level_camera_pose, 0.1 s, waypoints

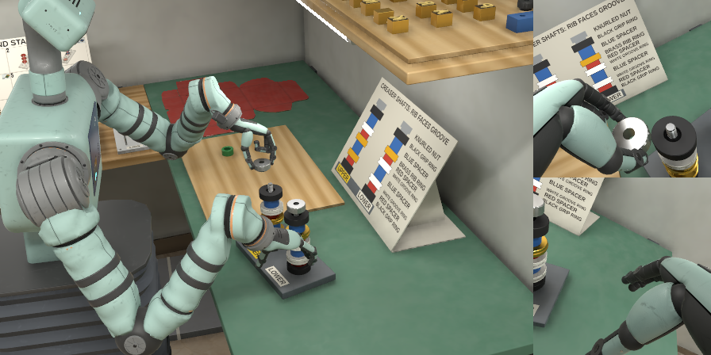R -12 799 1093, -5 94 34, 99 0 14, 81, tips 13 -10 103, 18 89 104, 3 90 105. L -54 750 1413, 13 93 -35, -93 0 -36, 22, tips 11 -15 104, 12 -60 105, 5 -38 53. Base. Camera 1765, -3 49 87, 100 6 0
R497700523495594534599500514081t500500500i500500500m500500500 L486688603513593465407500464022t500500500i500500500m500500500 B500500500

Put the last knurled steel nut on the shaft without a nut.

R497700523495594533599500514081 L487688602513593465407500464006t501479495i503520494
